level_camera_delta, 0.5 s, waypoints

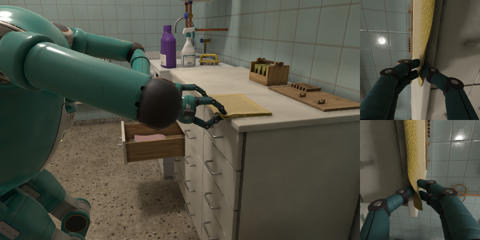R 126 258 797, 96 15 22, 14 -99 4, 2, tips 0 -17 144, 12 2 147, -12 1 145. L 85 261 985, 96 17 22, -17 99 -4, 0, tips 0 10 146, 12 -6 148, -12 -7 148. Base. Camera 1133, 0 34 94, 100 1 0

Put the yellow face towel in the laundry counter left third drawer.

R494456499495500523498t500512495i500486493m500491496 L494453499495500522500t500481491i500516492m500517492 B500500500
